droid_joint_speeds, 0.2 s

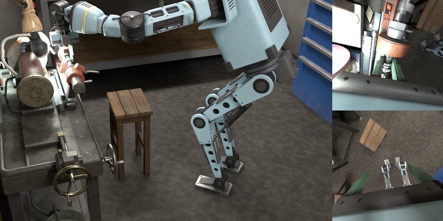R joints 121 6 -69 109 -82 110 -76, 365 25 994, 0 0 -100, 0 -100 0, 110. L joints 102 52 -56 53 66 -103 -48, 577 554 850, -9 4 -99, -70 -72 4, 23. Torso joints 351. Camera -466 1861 1615, 34 -78 -53, -91 -42 3

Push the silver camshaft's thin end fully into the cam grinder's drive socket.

[0.00, 0.00, 0.00, 0.00, 0.00, 0.00, 0.00, 0.00, 0.04, -0.04, -0.03, -0.03, -0.05, -0.02, -0.05, 1.00, 0.000]
